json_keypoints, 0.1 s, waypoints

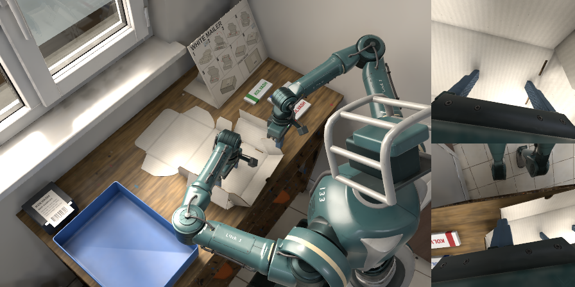R 361 -145 92, -9 3 -100, -11 99 4, 0. L 446 34 15, 2 0 -100, -13 99 0, 99. Base. Camera 16 599 1185, 38 -45 -81, -76 -65 0
{"right": {"points": [371.9, -148.5, 211.4, 361.7, -154.7, 91.6, 359.5, -134.9, 92.4]}, "left": {"points": [444.3, 33.8, 134.8, 438.8, 93.3, 14.9, 453.8, -25.1, 14.8]}, "base": [0.0, 0.0, 0.000]}

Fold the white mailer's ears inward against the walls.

{"right": {"points": [391.0, -146.6, 208.3, 379.2, -152.1, 88.6, 377.0, -132.2, 89.6]}, "left": {"points": [444.2, 34.2, 121.9, 438.2, 93.9, 2.2, 452.4, -24.1, 1.6]}, "base": [-0.5, 0.2, 0.000]}
